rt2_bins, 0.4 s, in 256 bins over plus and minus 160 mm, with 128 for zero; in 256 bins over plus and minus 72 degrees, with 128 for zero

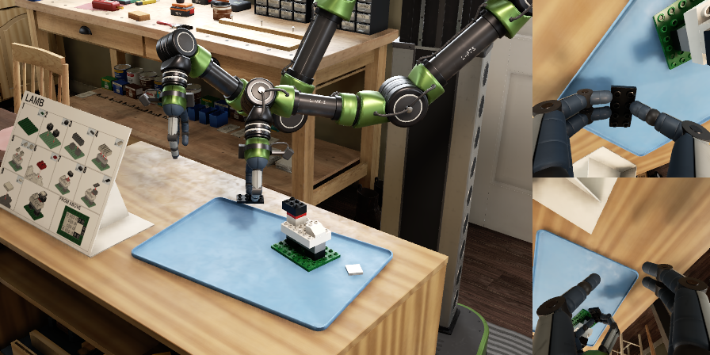R 481 -484 176, 0 0 -100, -92 -40 0, 58, tips 0 -38 145, 12 37 146, -12 37 146. L 489 -273 82, 7 -4 -100, 86 50 4, 21, tips 0 19 129, 12 -19 130, -12 -19 131. Base. Camera 1760 396 827, -81 -40 -43, -45 90 -1

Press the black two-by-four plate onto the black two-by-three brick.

0 128 128 128 128 128 128 137 128 128 128 128 128 128 128 128 128 147 131 133 119 131 188 241 128 128 128 128 128 128 128 128 128 128 128 128
